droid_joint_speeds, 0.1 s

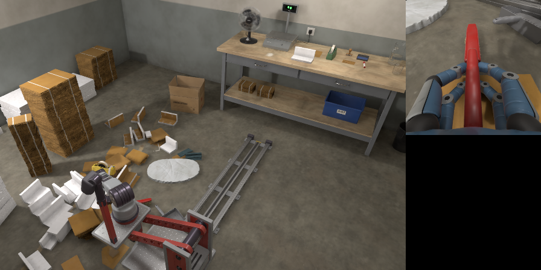R joints 20 106 60 120 -63 76, 628 -335 54, -57 -61 -55, -73 68 1, 15, tips 18 -16 146, 18 15 146, -18 4 145, -18 -5 146. Torso joints 26. Base. Camera -799 861 2169, 39 -69 -61, -87 -50 0

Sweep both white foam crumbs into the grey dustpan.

[-0.12, -0.13, 0.62, -0.08, 0.24, 0.50, 1.00, 0.000, 0.000, 0.000, 0.000, 0.000, 0.000, 0.000, 0.000, 0.000, 0.000, 0.000, 0.000, 0.000, 0.000, 0.000, 0.00]
